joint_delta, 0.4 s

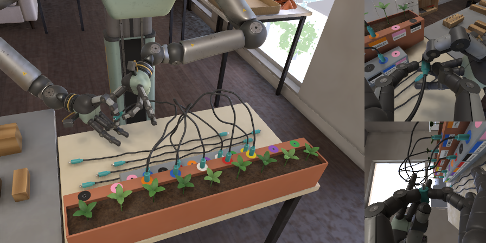R joints 53 69 -117 113 50 14 -127, 498 -178 163, 71 71 3, 6 -2 -100, 6, tips 0 -14 128, 23 78 145, 0 10 130, -23 78 145. L joints 60 21 -104 117 18 -56 149, 480 -170 168, 66 -63 -42, -70 -71 -3, 20, tips 0 20 144, 23 -102 129, 0 -18 146, -23 -102 129. Torso joints 749. Base. Camera 1162 -278 711, -70 32 -64, 36 93 7

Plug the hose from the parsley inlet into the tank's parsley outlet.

R500500500500500500500494t500517488i500500500m500473480 L499500500499501501500489t500494500i500500500m500506500r500499500 B500500500
